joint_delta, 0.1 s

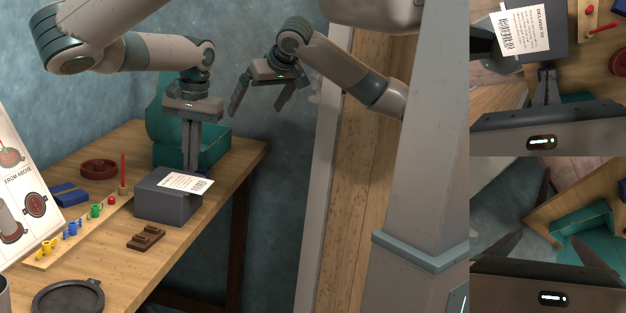R joints 5 12 -37 124 -14 -98 47, 505 -133 150, 55 -12 -83, 21 98 0, 128. L joints 49 31 -90 108 50 -82 22, 446 113 66, 0 1 -100, 85 52 0, 4. Torso joints 931. Base. Camera -508 824 575, 69 -61 -37, -64 -76 6

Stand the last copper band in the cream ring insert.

L489496496480490516492501 B500500500
